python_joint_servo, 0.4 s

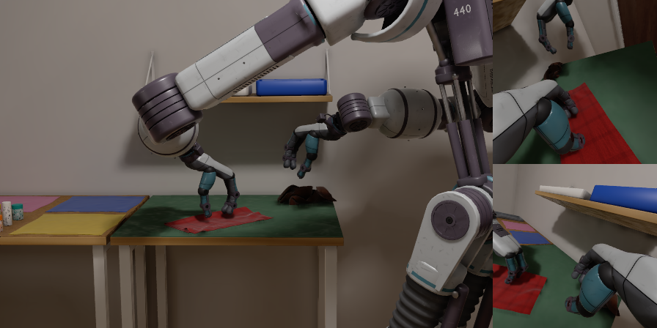R joints 33 53 -57 132 -10 -75 92, 542 -157 900, 36 16 -92, 91 -28 31, 44, tips 21 26 153, 30 90 155, 6 90 154. L joints 65 36 -74 84 94 -59 -63, 642 58 796, 0 0 -100, 12 99 0, 48, tips 21 -24 153, 30 -92 155, 6 -92 154. Torso joints 541. Base. Camera -784 1398 1202, 69 -71 -14, -72 -70 -1
right.servo_j([0.569, 0.918, -0.995, 2.312, -0.181, -1.304, 1.610])
right.gripper.move(0.044)
right.move_thumb(0.021, 0.026, 0.153)
right.move_index(0.030, 0.090, 0.155)
right.move_middle(0.006, 0.090, 0.154)
left.servo_j([1.138, 0.622, -1.285, 1.464, 1.634, -1.026, -1.095])
left.gripper.move(0.048)
left.move_thumb(0.021, -0.024, 0.153)
left.move_index(0.030, -0.092, 0.155)
left.move_middle(0.006, -0.092, 0.154)
torso.move(0.541)
base.move(0.000, 0.000, 0.000)

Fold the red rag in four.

right.servo_j([0.570, 0.918, -0.995, 2.313, -0.182, -1.305, 1.610])
left.servo_j([1.143, 0.620, -1.306, 1.451, 1.646, -1.010, -1.110])
left.gripper.move(0.047)
left.move_thumb(0.022, -0.024, 0.153)
left.move_index(0.030, -0.091, 0.155)
